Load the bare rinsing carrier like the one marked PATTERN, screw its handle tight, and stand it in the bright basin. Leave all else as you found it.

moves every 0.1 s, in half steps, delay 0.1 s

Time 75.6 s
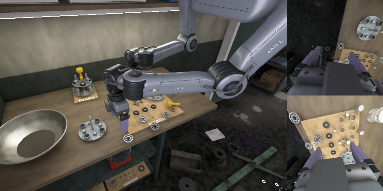C536 R491630440500600500449500586094e564565470 L482618362500600500449500586094e569558356

hold
B500500498
B500500493
B500499485
B500498477
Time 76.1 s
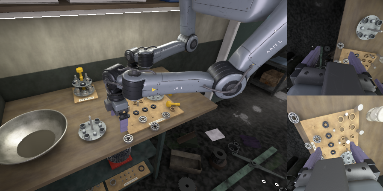C536 R491631442500600500450500587094e565565471 L481618364500600500450500587094e569558356

B500498471
B500498464
B500497457
B500497451
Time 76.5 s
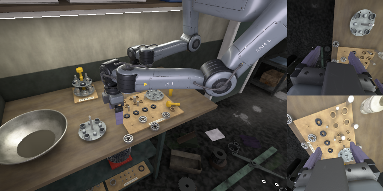C536 R494631452500600500459500591094e569565473 L476618375500600500459500591094e563558359

B501496446
B501496440
B501496435
B501495431
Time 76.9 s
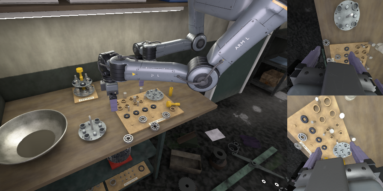C536 R500630469500600500476500597094e578565476 L470618397500600500476500597094e553558364

B502494428
B502495424
B502495422
B503495420
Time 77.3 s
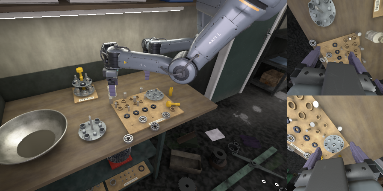C536 R513630489500600500498500600094e590565478 L467618425500600500498500600094e541558375

B503494419
B503494419
B504495419
B504495419
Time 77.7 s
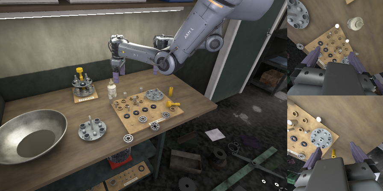C536 R531630506500600500523500597094e604565477 L471618457500600500523500597094e530558389

B503495421
B503495424
B503495426
B503496429
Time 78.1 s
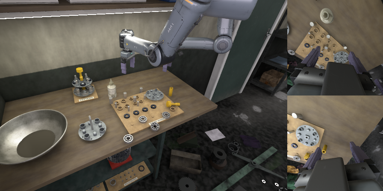C536 R552630518500600500546500589094e615565472 L482618485500600500546500589094e522558405

B503496434
B502496438
B502496443
B502497449
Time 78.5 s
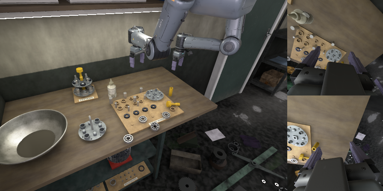C536 R572630524500600500563500577094e624565466 L496618506500600500563500577094e520558420

B502497455
B502497461
B502498468
B501499475
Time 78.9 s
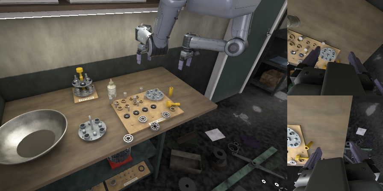C536 R585630526500600500573500568094e630565461 L507618518500600500573500568094e520558431

B501499482
B500499489
hold
hold
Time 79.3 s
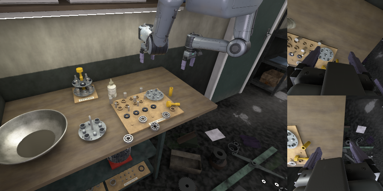C536 R590630526500600500576500565094e632565459 L512618522500600500576500565094e520558435

hold
hold
hold
hold
L498500479500500500474
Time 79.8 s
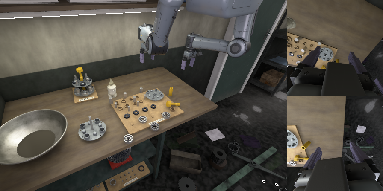C536 R590631526500600500576500565094e632565459 L512618522500600500576500565094e520558435

L497500453
L496504428501500501500
L495504412
L494506401501500501500
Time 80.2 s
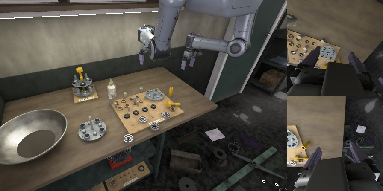C536 R590630526500600500576500565094e632565459 L511618513500600501576500565094e523562426

L494508401
L494508401500500503500
L494510401500500503500
L493514400501500501500
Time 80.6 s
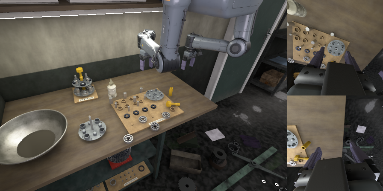C536 R590630526500600500576500565094e632565459 L510619491498600502576500565068e530567405

L494516401501500501500
L494518401501500501500
L494520404501500501500
L494524404
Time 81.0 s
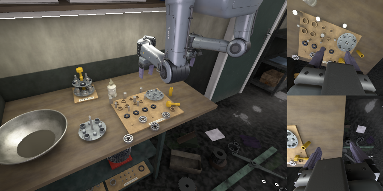C536 R590630526500600500576500565094e632565459 L509623468497600504576500565068e535566384

L494530404501498501500
L494534407e443466400
L493538408501500501500e418454403
L493546411501500501500e405444408
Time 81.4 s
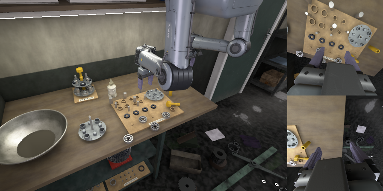C536 R590631526500600500576500565094e632565459 L508629447496600505576500565068e529560362

L498552415501500501500e407440423
L498562424e423446447
L494570431503500500500e447458466
L496576444504500501500
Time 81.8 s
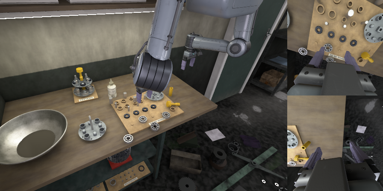C536 R590630526500600500576500565094e632565459 L507641428495600506576500565068e509548345

L499580455
L499568472501500501500
L498550487
L498526496
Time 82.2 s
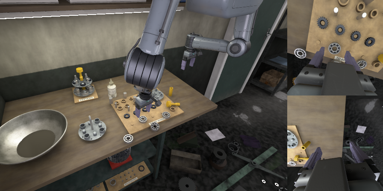C536 R590630526500600500576500565094e632565459 L507658418494600508576500565068e506546344

hold
L501500499
hold
hold
hold
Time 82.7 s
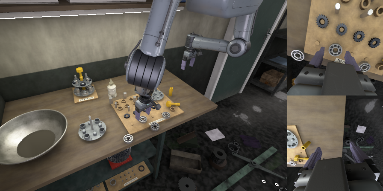C536 R590631526500600500576500565094e632565458 L507661418494599508576500565068e506547345

L501516501
L502532504
L503532506501500501500
L500524503
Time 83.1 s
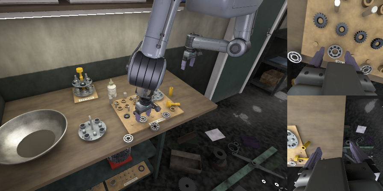C536 R590630526500600500576500565094e632565459 L507665418494599508576500565068e507549347

L500514500
hold
hold
L499500499500500500460
L499500499500500500460
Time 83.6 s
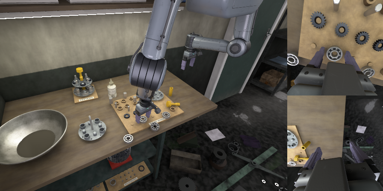C536 R590630526500600500576500565094e632565459 L507668418493599508576500565068e508550349

L500500500499500501460
L500500500500500500460
L500500500500500500460
L500500500500500500490
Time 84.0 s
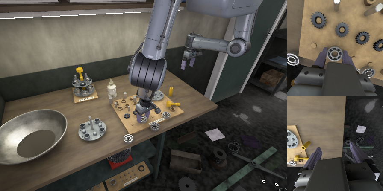C536 R590630526500600500576500565094e632565459 L507668418493599508576500565051e508550349

L500496500500500500490
L500482500500500500490
L494468500500498500500
L473464494500492500500
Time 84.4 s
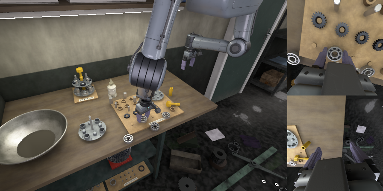C536 R590630526500600500576500565094e632565459 L507666418493599508576500565051e508549348

L446468485500486500500
L417476480500480500500e478482485
L402482476500476500500e476484491
L395486475500476500500
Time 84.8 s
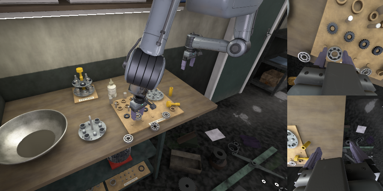C536 R590631526500600500576500565094e632565459 L496660415492599507569500573051e505545344

L395492475500476500500
L395496475500476500500
L395498475500476500500
L393500473499476501500
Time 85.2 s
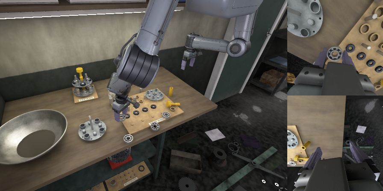C536 R590630526500600500576500565094e632565459 L472658409491599506554500584051e500544344

L399504476499476501500
L419506481500480500500
L443506485500486500500
L470502491
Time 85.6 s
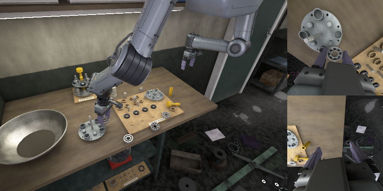C536 R590630526500600500576500565094e632565459 L451659404490599504538500592051e495546349

L491500497500498500500
hold
hold
L494506497
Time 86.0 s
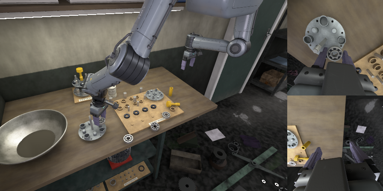C536 R590630526500600500576500565094e632565459 L447659403490599504535500594051e494546351

L490514496
L491518497
L497520500
L500522500
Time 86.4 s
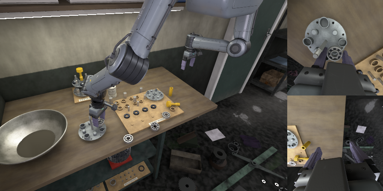C536 R590630526500600500576500565094e632565459 L446662402490599504536500593051e494547353

L500520500
L500516500
L500510500
hold
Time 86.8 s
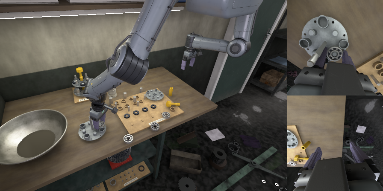C536 R590630526500600500576500565094e632565459 L446666402490599504536500593051e494549356

hold
hold
L500500500499500499510
L500500500499500499504
hold
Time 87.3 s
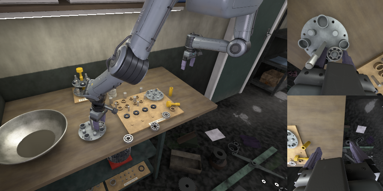C536 R590631526500600500576500565094e632565459 L446667402490599503535501593051e494549356

hold
hold
hold
L501492499
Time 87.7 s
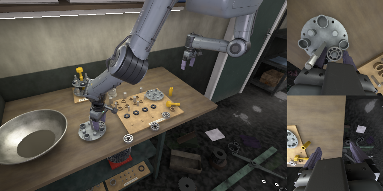C536 R590630526500600500576500565094e632565459 L446667402490600503535501593055e494549356

L501478499500504500500
L515470492500512500500
L538472483500524500500e500468453
L559484473500532500513e501462449
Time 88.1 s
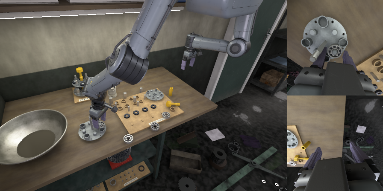C536 R590630526500600500576500565094e632565459 L447663402490599503540501592055e494547353

L566492471501536499500
L568498471501538499500
L567502470500538500500
L567504470500538500500
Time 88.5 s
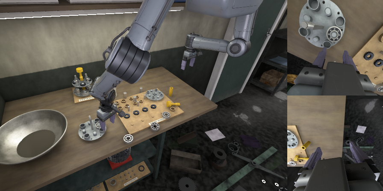C536 R590631526500600500576500565094e632565459 L461660396492600506563500578055e495539342

L567506470500538500500
L567508470500538500500
L568508471500538500500
L561510473500536500500
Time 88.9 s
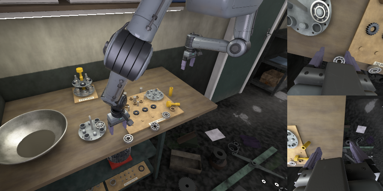C536 R590631526500600500576500565094e632565459 L476662389494600508583500556068e496533336

L553510476501530499500
L536508482500520500500
L515504492501510501500
hold
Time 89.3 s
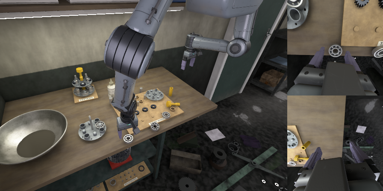C536 R590631526500600500576500565094e632565459 L488664384496600509593500536068e497531334

L500500500
hold
L501510499499500499500
L501526499
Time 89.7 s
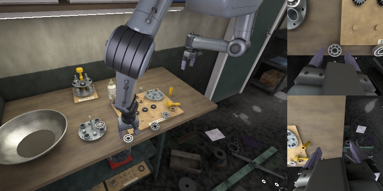C536 R590630526500600500576500565094e632565459 L488664384496599510594500535068e497531334

L500532500
L500530500
L500520500
L500508500
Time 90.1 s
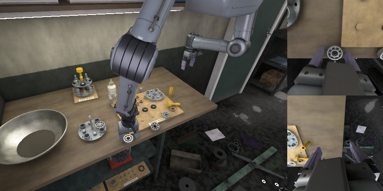C536 R590630526500600500576500565094e632565459 L488670383497599510594500535068e499536337

L500502500
hold
L500500500500500500460
L500500500500500500460
L500500500500500500460
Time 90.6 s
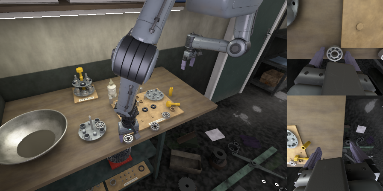C536 R590630526500600500576500565094e632565459 L488671384497599510594500535068e500537337

L500500500
L500500500500500500460
L500500500500500500490
L500490500500500500490
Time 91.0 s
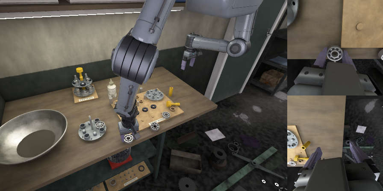C536 R590630526500600500576500565094e632565459 L488671384497599509594500535051e500537337

L499476499500500500490
L487466499500506500500
L469462501500516500500
L449464504500526500500
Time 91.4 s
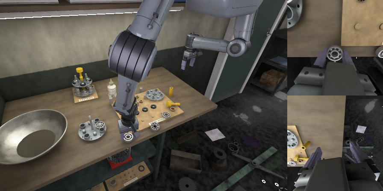C536 R590631526500600500576500565094e632565459 L488667383497599509594500533051e498533335

L435472505499532499500
L428480504499534499500
L424484502500534500500
L424488502500534500500
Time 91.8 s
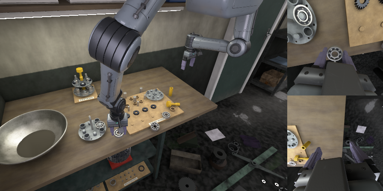C536 R590630526500600500576500565094e632565459 L474660384499600509599500511051e487528337

L422490504500534500500
L422494507500534500500
L422498504500534500500
L431500503500530500500
